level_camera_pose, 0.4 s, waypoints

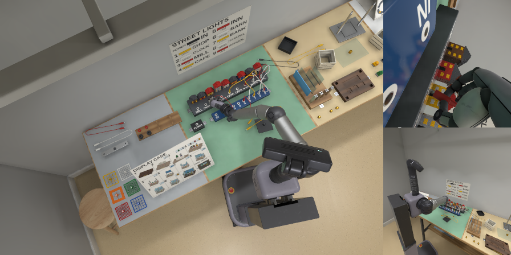R -9 1623 647, -8 50 86, -98 -20 3, 0, tips 14 29 90, 16 46 91, 6 38 53, -9 36 47. Base. Camera 1687, -9 96 27, 100 9 0
R498906412492550586402480503000t500500500i500500500m500500500r500500500 B500500500

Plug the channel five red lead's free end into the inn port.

R497907411492550586402480502000t503519489i505481485
